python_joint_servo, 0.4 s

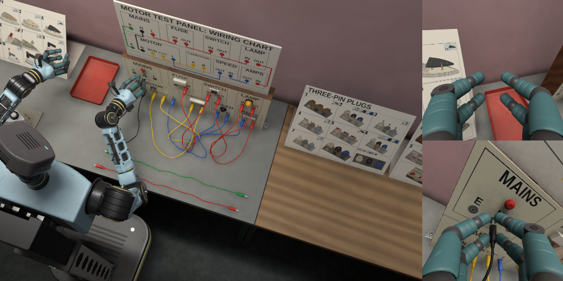R joints 15 -1 -36 111 -44 -65 96, 588 -75 188, 96 -14 -23, 2 -81 59, 4, tips 18 -10 131, 19 10 131, -19 11 132, -19 -11 132. L joints 7 41 -5 124 30 -48 107, 581 245 210, 92 -24 -29, -26 -97 0, 22, tips 19 19 131, 19 -19 131, -19 -19 131, -19 20 131. Torso joints 663. Base. Camera -168 -596 1682, 38 10 -92, 32 -95 2
right.servo_j([0.270, -0.020, -0.621, 1.931, -0.762, -1.143, 1.679])
right.gripper.move(0.004)
right.move_thumb(0.018, -0.010, 0.131)
right.move_index(0.019, 0.010, 0.131)
right.move_middle(-0.019, 0.011, 0.132)
right.move_ring(-0.019, -0.011, 0.132)
left.servo_j([0.123, 0.713, -0.091, 2.173, 0.519, -0.831, 1.866])
left.gripper.move(0.022)
left.move_thumb(0.019, 0.019, 0.131)
left.move_index(0.019, -0.019, 0.131)
left.move_middle(-0.019, -0.019, 0.131)
left.move_ring(-0.019, 0.020, 0.131)
torso.move(0.663)
base.move(0.000, 0.000, 0.000)

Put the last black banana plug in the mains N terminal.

right.servo_j([0.294, -0.034, -0.614, 1.903, -0.754, -1.142, 1.673])
right.move_thumb(0.018, -0.009, 0.131)
right.move_middle(-0.019, -0.014, 0.119)
right.move_ring(-0.019, 0.015, 0.118)
left.servo_j([0.126, 0.713, -0.093, 2.169, 0.520, -0.830, 1.864])
left.gripper.move(0.023)
left.move_thumb(0.019, 0.019, 0.132)
left.move_middle(-0.019, -0.019, 0.132)
left.move_ring(-0.019, 0.019, 0.131)
